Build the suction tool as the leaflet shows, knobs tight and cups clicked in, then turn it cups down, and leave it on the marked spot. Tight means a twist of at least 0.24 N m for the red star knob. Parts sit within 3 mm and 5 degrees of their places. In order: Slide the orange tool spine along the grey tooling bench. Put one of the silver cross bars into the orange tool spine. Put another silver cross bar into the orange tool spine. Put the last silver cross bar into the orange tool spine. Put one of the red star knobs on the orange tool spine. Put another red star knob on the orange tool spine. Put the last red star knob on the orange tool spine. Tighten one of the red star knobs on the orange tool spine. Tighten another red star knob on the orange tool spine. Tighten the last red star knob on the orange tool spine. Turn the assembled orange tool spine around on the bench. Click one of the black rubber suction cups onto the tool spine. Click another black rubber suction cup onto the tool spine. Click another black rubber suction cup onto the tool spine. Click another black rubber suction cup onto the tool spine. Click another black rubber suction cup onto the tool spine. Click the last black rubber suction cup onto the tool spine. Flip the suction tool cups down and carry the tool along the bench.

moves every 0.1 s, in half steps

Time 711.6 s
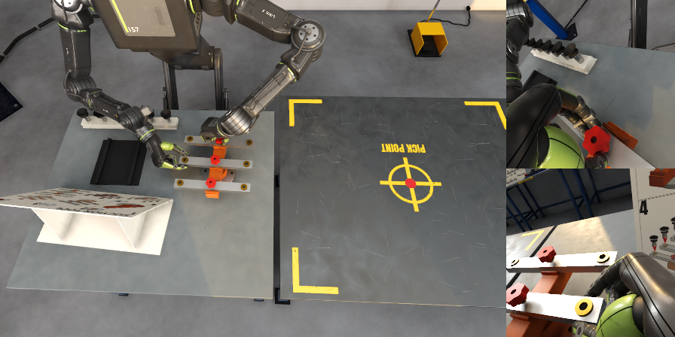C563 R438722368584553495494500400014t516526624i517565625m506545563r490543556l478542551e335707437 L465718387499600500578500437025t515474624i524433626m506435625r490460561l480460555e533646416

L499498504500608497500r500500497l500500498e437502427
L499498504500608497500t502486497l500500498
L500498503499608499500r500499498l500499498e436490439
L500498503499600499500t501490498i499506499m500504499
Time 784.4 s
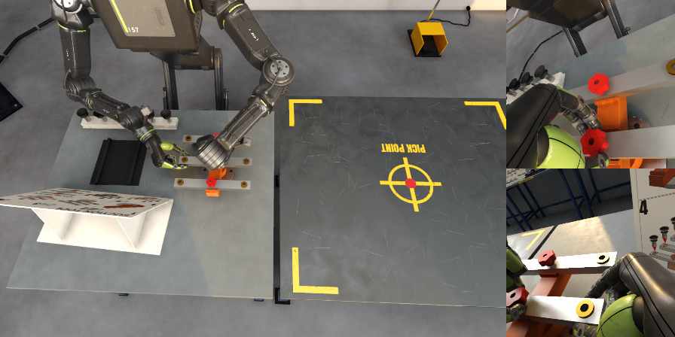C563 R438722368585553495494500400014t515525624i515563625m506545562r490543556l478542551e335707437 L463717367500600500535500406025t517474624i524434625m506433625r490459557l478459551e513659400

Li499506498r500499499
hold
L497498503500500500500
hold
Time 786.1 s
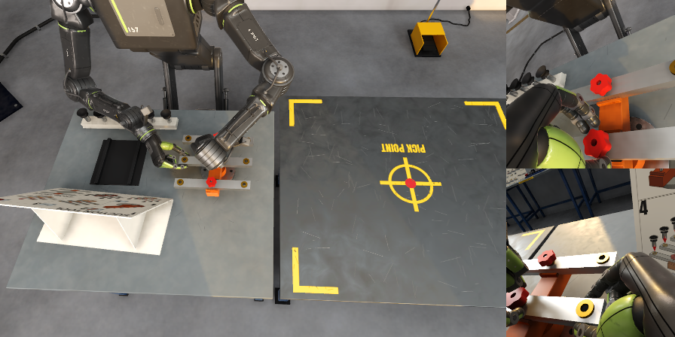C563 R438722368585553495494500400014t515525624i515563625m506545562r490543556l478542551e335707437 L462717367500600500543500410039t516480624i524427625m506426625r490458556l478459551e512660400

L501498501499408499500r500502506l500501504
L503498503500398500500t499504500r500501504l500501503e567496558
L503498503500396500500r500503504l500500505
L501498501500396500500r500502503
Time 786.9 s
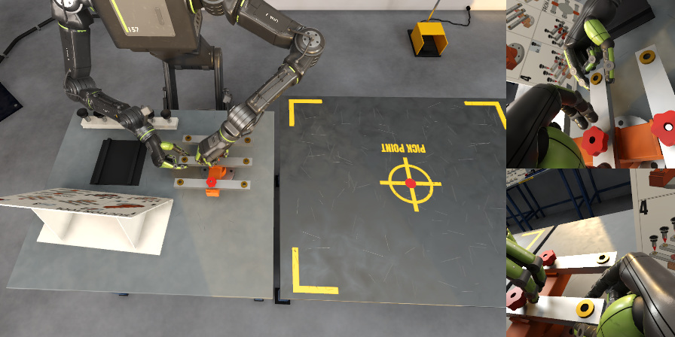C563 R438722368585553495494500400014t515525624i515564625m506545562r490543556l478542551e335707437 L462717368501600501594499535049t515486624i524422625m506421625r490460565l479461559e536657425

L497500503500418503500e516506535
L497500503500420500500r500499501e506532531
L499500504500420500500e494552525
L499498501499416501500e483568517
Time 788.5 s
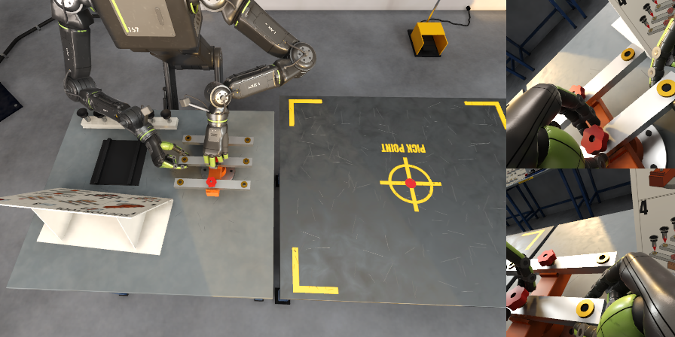C563 R438722368584553495494500400014t514525624i515564625m506545562r490543556l478542551e335707437 L462717368501600501526499597029t515475624i523430625m506432625r490459566l479461559e532674431

L497496503500598500500t501486496i499509498m500509497r500500497l500500497e540428514
L494496503499592501500t502482495i499511498m500511497e527424493
L496496504500586503500r500500497e514440483
L496494504500580503500r500500497l501499498
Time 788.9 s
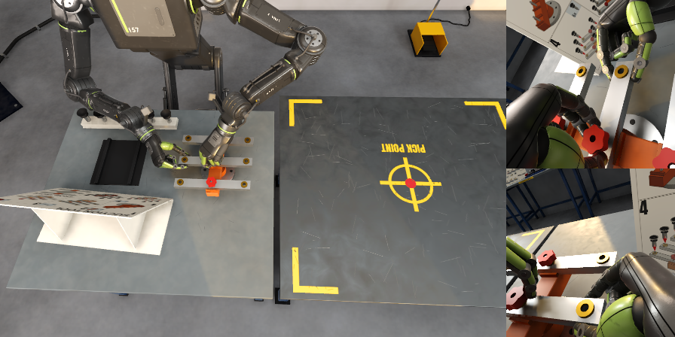C563 R438722368585553495494500400014t515525624i515564625m506545562r490543556l478542551e335707437 L463717367501600501580499559025t515472623i523431626m506434625r490460563l479461557e538659430

L496494504500578503500l501499498
L494496506501584501500i499510497m500510496r500500497l501499498
L496496507500592500500r500500497l500500498
L496496507500600500500e457512441
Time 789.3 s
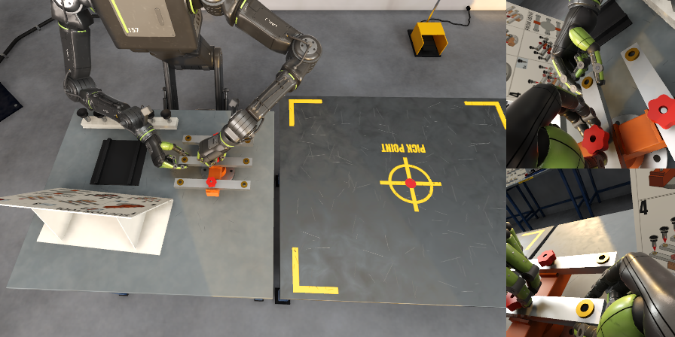C563 R438722368585553495494500400014t514525624i515564625m506545562r490543556l478542551e335707437 L462717367501600499600499509025t515472624i524431625m506434625r491460560l479460554e534661423

L494496509501604499500r500499497l500500498e446510430
L496496510501606499500e437508427
L496496510503606500500e433508431
L499496510503606497500r499499499l500499499e430500434
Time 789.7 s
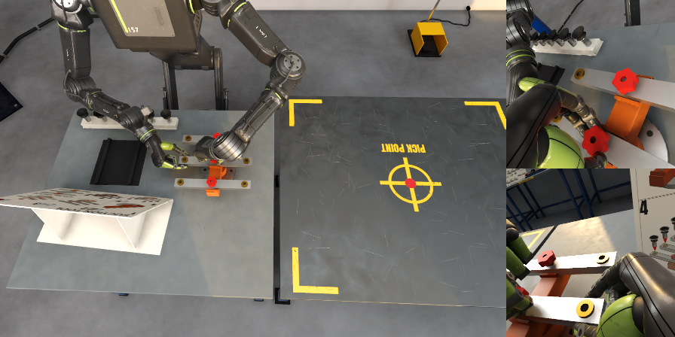C563 R438722368585553495494500400014t514525624i515564625m506545562r490543556l478542551e335707437 L462717367500600499571499429025t514473624i524433625m506435625r491459557l479460552e521663409

L499496510501606499500t503484496i499507498m500508497e432492438
L499496507501578499500t501492499i500503500m500503499e449494458
L500496506503540497500t500499500i500499500m500499500r501501500l500501501
L501496507501512499500t500502500i500497500m500496500
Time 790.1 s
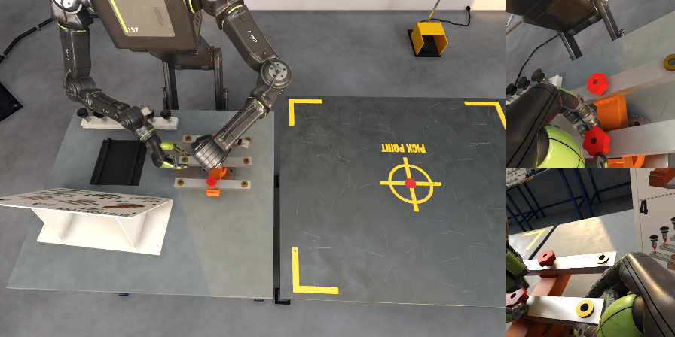C563 R438722368585553495495500400014t515525624i515564625m506545562r490543556l478542551e335707437 L462717367500600499532499405028t514476624i524432625m506434625r490459557l478459552e511662400

L500496506501496499500t500503499i500495500m500495500
L500498503501464499500t501509499i500490500m500486500r500500503l500500502
L499498501500426500500t502510500m500489500r499501504
L501498501500402500500t501507500r499499505l501501505
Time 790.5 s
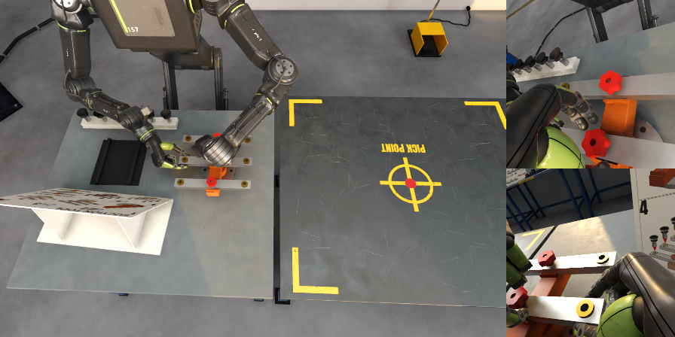C563 R438722368585553495495500400014t514525624i515564625m506545562r490543556l478542551e335707437 L462717368501600500564499423048t515485624i524423625m506422625r490460560l478460554e516663404

L501496501500396500500t500502500r499500505e567496561
L501498501499396501500t500499500r500500504l501501504
L499498501499398501500r500501503l500500502
L499496501499400501500r500500502l500500502
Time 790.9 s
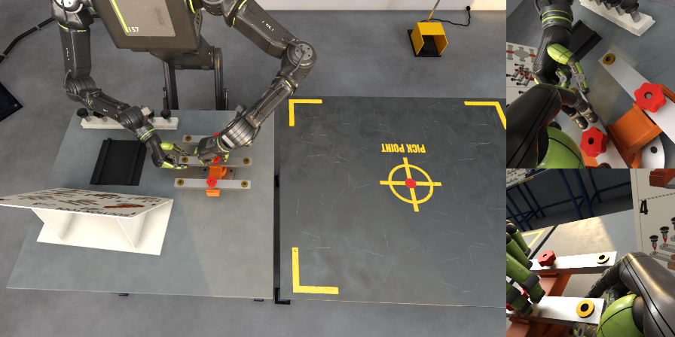C563 R438722368585553495494500400014t514525624i515564625m506545562r490543556l478542551e335707437 L462717368502600501600498490049t515485624i524422625m506421625r490460565l479461559e530662418

L499496501499404501500
L499496501499410501500r500500501
L499498501499418501500
Rt506536485 L497498503499422501500
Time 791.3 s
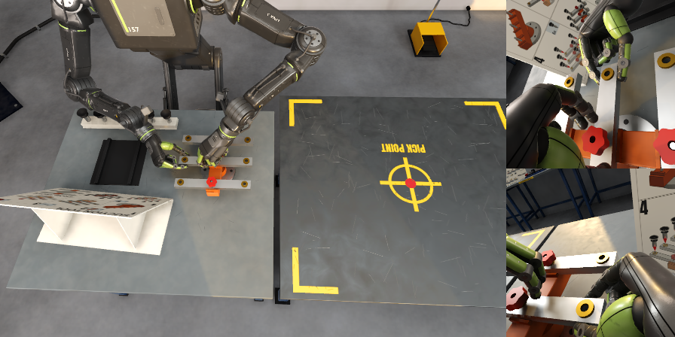C563 R438722368585553495495500400014t515525624i515564625m506545562r490543556l478542551e335707437 L463717368501600501585498553049t515485624i524422625m506421625r490460566l479461560e537658428

L496498504500420503500e504526527
L497498503499418501500e489562526
L500500503500410500500t500498500i500501500e475576514
L500498500500402500500t501491500i500504500m500503500r500500499l500500499
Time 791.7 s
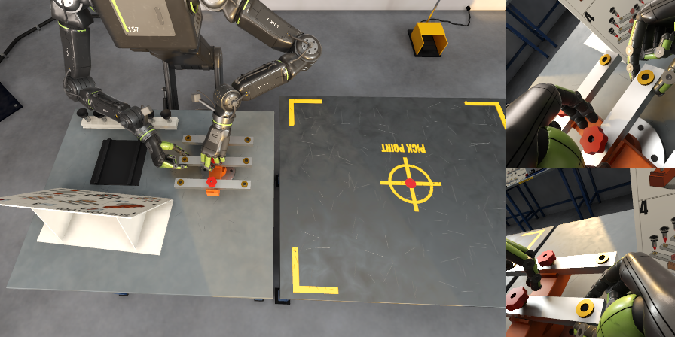C563 R438722368585553495495500400014t515525624i515564625m506545562r490543556l478542551e335707437 L462717368500600501535499594048t515484624i524422625m506421625r490460566l479461560e536668433

L499498501500398500500t500495500m500504500r500500501l501500500
L499498501499396499500t500496500i500504500m500504500r500500501l501500500
L497498503500412497500t500497500i500504500m500504500l500500501
L497498503501446499500i500504500m500504500
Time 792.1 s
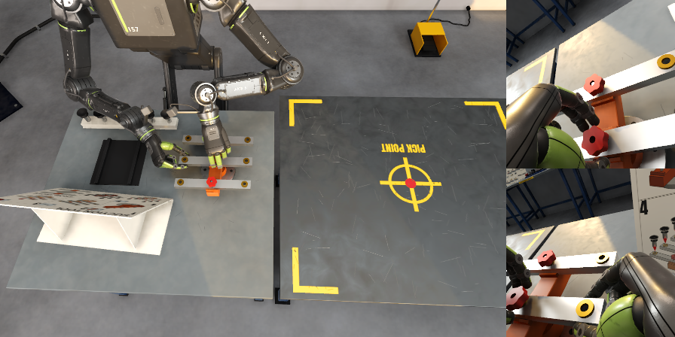C563 R438722368585553495495500400014t515525624i515564625m506545562r490543556l478542551e335707437 L462717368499600500469500595036t515478624i524428625m506426625r490460567l479461560e523683427

L499498501501478499500t500497500i500504500m500504500r500500499
L500500503501498499500t500497500i500504500m500504500
L499500501501524499500t500497500i500504500m500504500l500500499
L499498501500564497500t500497500i500501500m501504500
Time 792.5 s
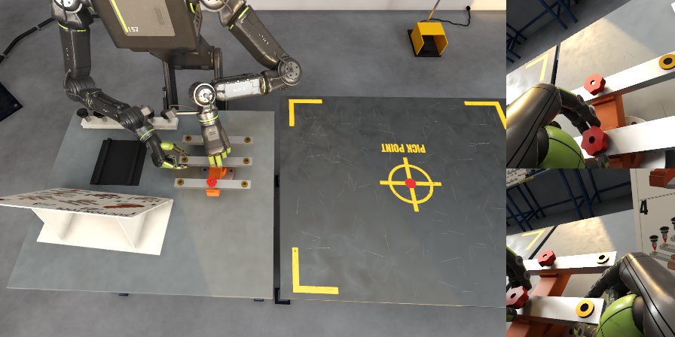C563 R438722368585553495495500400014t515525624i515564625m506545562r490543556l478542551e335707437 L462717367499600501477499597029t516475624i524431625m506431625r490460566l478461560e522684426

L500498503500594497500t499501500i500499500m501504500
L500498503500604500500m500504500
L499496501500602503500t500497500i500502500m500501500
L494496503500596503500t501488498i499507499m500504498r500500498l501500498e537430505
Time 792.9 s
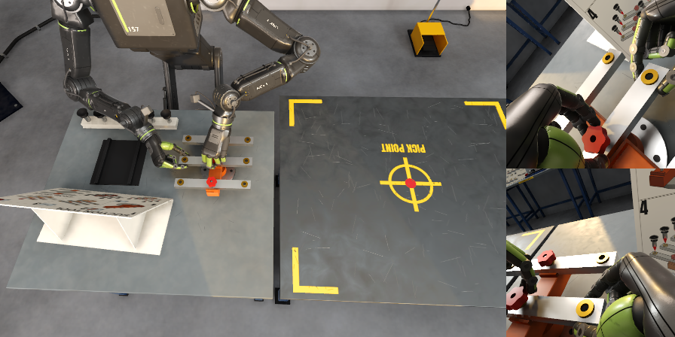C563 R438722368584553495495500400014t515525624i515564625m506545562r490543556l478542551e335707437 L463717367501600501550499587028t515475624i524430625m506433625r490460566l478461559e535670433

L494496503500590500500t502481495i499510498m500507497r500500497e524428484
L496496504499582501500t502481494i499510497m500509496r500500497l501500497e510446479
L496496504500578503500t503481495i499511498m500510497r500500497
L496496504501580501500t503482495r500500497l501500498
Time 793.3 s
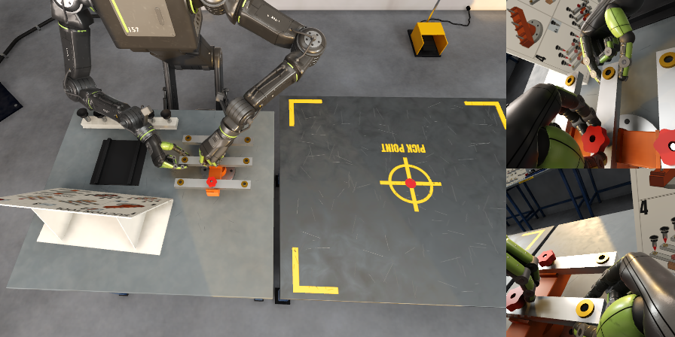C563 R438722368585553495495500400014t515525624i515564625m506545562r490543556l478542551e335707437 L463717367501600500591499542025t514472624i524432626m506434625r490460562l479461556e537660429

L496496504501588501500i498511497r500500497l500500498
L494496506500594500500r500500497l500500498
L496496507501600499500e453512437
L496496507501604499500r500499498l500499498e443510430
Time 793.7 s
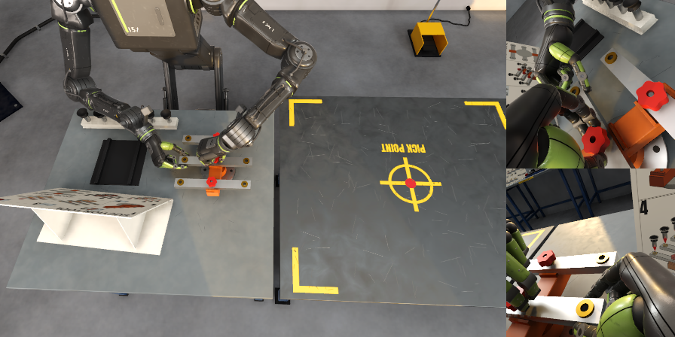C563 R438722368585553495495500400014t515525624i515564625m506545562r490543556l478542551e335707437 L462717367501600499596499472025t514473624i523432625m506434625r490460559l479461554e530662418

L497496508501606499500e436506428
L497496508501606499500e433502431
L497496508503606497500t504480494m500508497r499499498l500499499e430498437
L499496507501594496500e436494445
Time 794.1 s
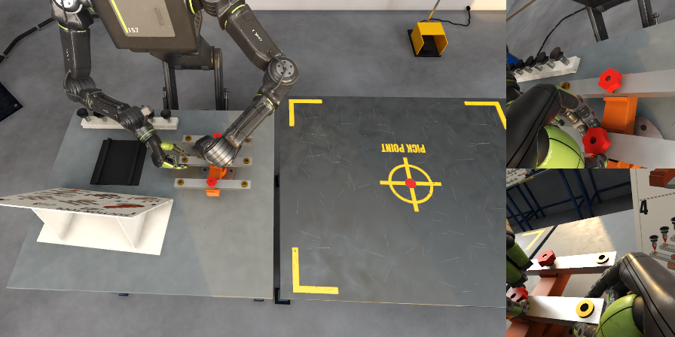C563 R438722368585553495495500400014t515525624i515564625m506545562r490543556l478542551e335707437 L462717367499600499549499413025t515474624i523433625m506436625r490459557l478459552e516663404

L499496507501556496500
L501496507501520499500t502479494i499509498m500506497r500498499l500499499
L501496507501504499500
hold
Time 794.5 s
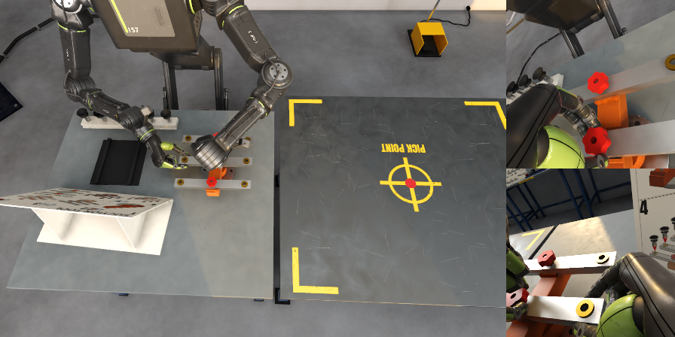C563 R438722368585553495495500400014t515525624i515564625m506545562r490543556l478542551e335707437 L462717367500600499534499406025t515474624i523433625m506436625r490457556l478458551e512662401

L500498503500500500500
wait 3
L499498501500500500500
hold
hold
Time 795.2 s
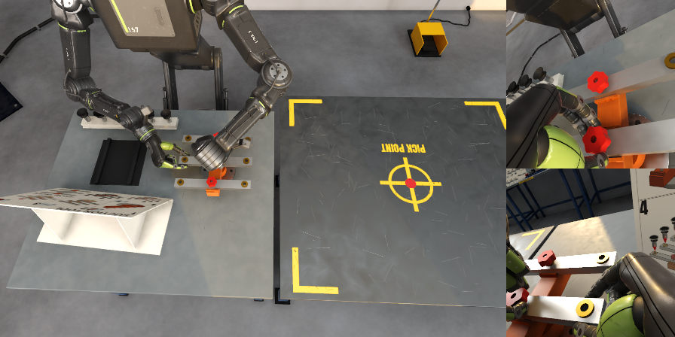C563 R438722368585553495495500400014t515525624i515564625m506545562r490543556l478542551e335707437 L462717367498600499534499406025t515473624i523432625m506435625r490457556l478458551e511662401

hold
L500496506500504497500t501482495i499509498m500506498
L501496507501506496500t500492498i500504499m500503499
L501496507503502497500t500501500i500499500m500499500
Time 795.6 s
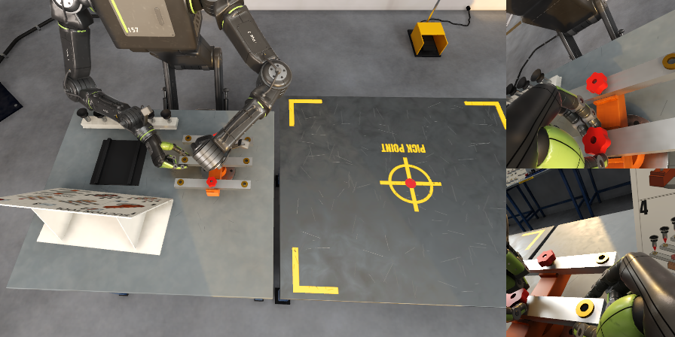C563 R438722368585553495495500400014t515525624i515564625m506545562r490543556l478542551e335707437 L462717367500600499532499405026t514474624i524433625m506435625r490457556l478458551e511662400

L501496507501488499500t501502500i500497500m500497500
L500498506500452500500t501503500i500495500m500495500
L500498503500416500500t501510500i500489500m500487500r500501502l500501501
L504498501500400500500t502510499i500491500r500502506l501502505e564500555
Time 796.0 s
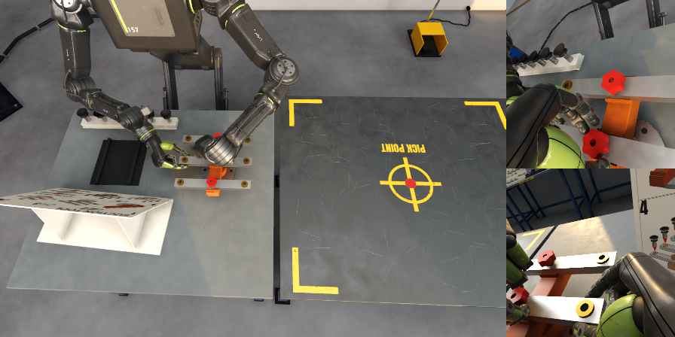C563 R438722368585553495495500400014t515525624i515564625m506545562r490543556l478542551e335707437 L462717368501600500568499427042t515482625i524424625m506426625r490458557l478459552e517664405

L503496500500396500500t501507500r500501505l500501503
L500496500500396500500t500502500r500501503l501501506
L500498500499396501500t499499500m501500500r500500502
L500498500499398501500r500500502l501501504
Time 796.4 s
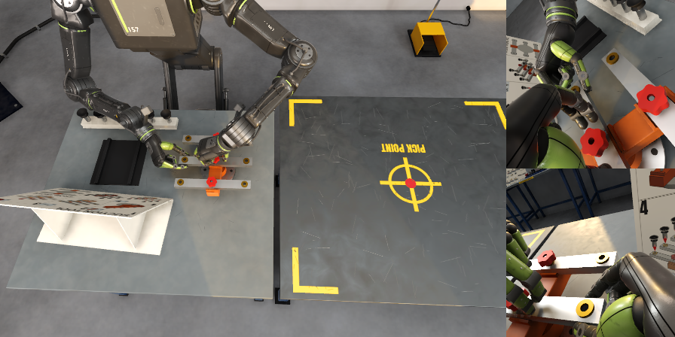C563 R438722368585553495495500400014t515525624i515564625m506545562r490543556l478542551e335707437 L462717368502600501600498495050t515486624i524421625m506421625r490459562l479460558e530662419

L500496500499402501500t500499500r500500502
L499496501499410501500r500500502
L497496503499416501500r500500502
L497498503499420501500r500500502e513506530
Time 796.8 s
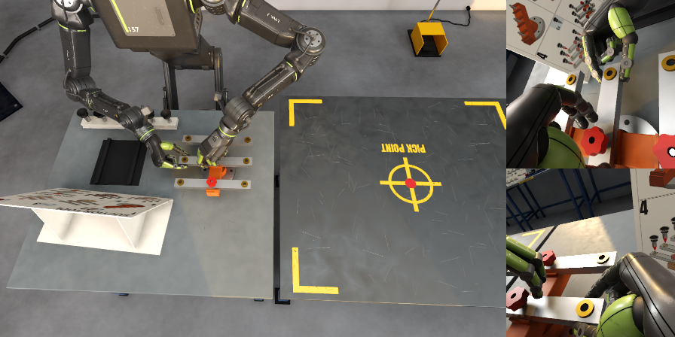C563 R438722368585553495495500400014t515525624i515564625m506545562r490543556l478542551e335707437 L462717368501600501582498558049t515485624i524421625m507421625r490459565l479461559e537659429

L499498504499418501500e499538527
L500498503499414501500t500497500i500503500m500503500r500501501e485568524
L499498501500408500500t500495500i500502500m500501500
L499498501500400500500t500498500i500502500m500502500
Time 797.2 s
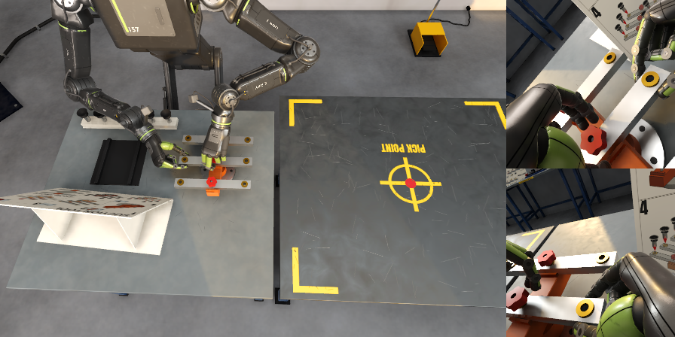C563 R438722368585553495495500400014t515526624i515564625m506545562r490543556l478542551e335707437 L462717368500600501529499596044t515482624i524423625m507423625r490460566l479461559e535670433

L497498500499396499500t500496500i500505500m500504501
L499498501500398500500t500496500
L499498501501424499500i500505500m500505500
L499498504500460497500t500496500i500505500m500506500
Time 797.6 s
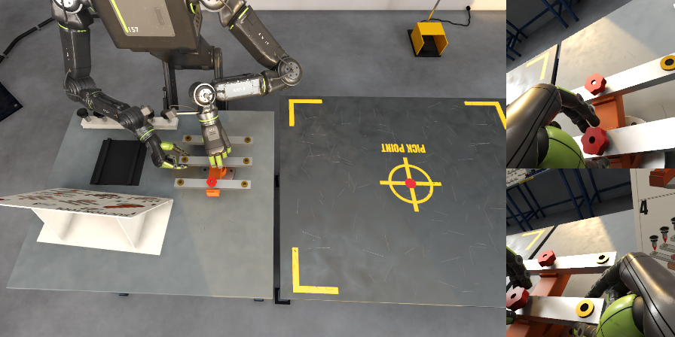C563 R438722368585553495495500400014t515525624i515564625m506545562r490543556l478542551e335707437 L462717367499600500466499594036t515479624i524428625m507428625r490460566l479461559e522684426

Lt500496500i500505500m500506500
L500500503501504499500t500496500i500505500m500505500
L499500501501540499500t500496500i500501500m500501500
L499498501501580499500t500499500
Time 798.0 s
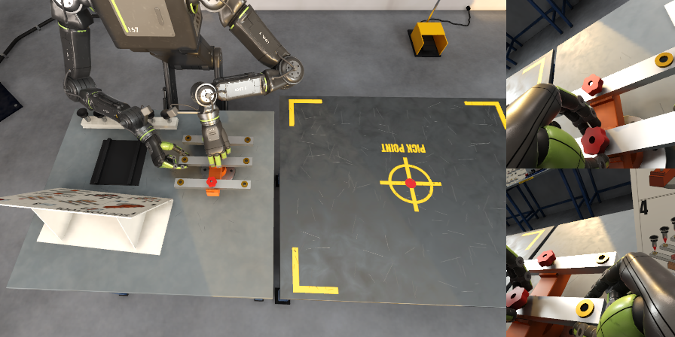C563 R438722368585553495495500400014t515525624i515564625m506545562r490543556l478542551e335707437 L462717367500600501484499599029t516475625i524431626m507432626r490460566l479461559e523683427

L499498501501600499500t500494499i499504499m500504499
L499498501500604500500t500487497i499509498m499508497r500500497l500500498
L499496501499600501500t501481494i499512497m499511496
L497496503499590501500r500500497l501500497e528444506
